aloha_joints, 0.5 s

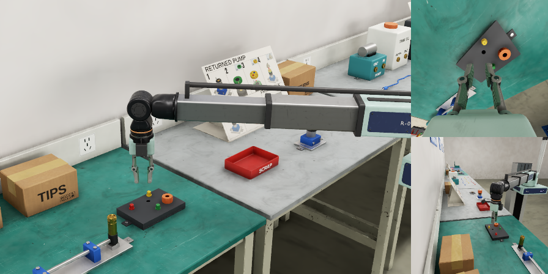R joints 47 91 227 227 0 -91 -96, 672 -669 109, 0 0 -100, -75 66 0, 25. Torso joints 638. Base. Camera 1618 536 949, -64 -64 -42, -71 70 2
[0.823, 1.581, 0.227, 0.227, 0.003, -1.583, -1.677, 0.26, 0.638, 0.000, 0.000, 0.000]

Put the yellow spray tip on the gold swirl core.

[0.866, 1.541, 0.222, 0.222, -0.001, -1.543, -1.720, 0.26, 0.638, 0.000, 0.000, 0.000]
